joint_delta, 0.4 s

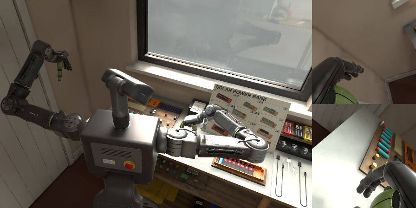R joints 75 89 -82 124 114 -56 -49, 330 -273 80, 0 3 -100, 27 96 3, 22, tips 15 28 124, 24 65 126, 7 65 125, -10 40 66, -21 39 59. L joints 111 83 -67 101 89 -97 18, 400 445 338, 0 0 -100, -100 0 0, 96, tips 15 12 123, 21 -106 124, 4 -106 125, -13 -107 122, -28 -104 102. Torso joints 330. Base. Camera -607 -230 1006, 78 12 -62, 17 -98 3

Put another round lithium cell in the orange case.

R549286455469375565711500t500500500i500500500m500500500r500500500l500500500 L497504498504501505500500 T503 B500500500
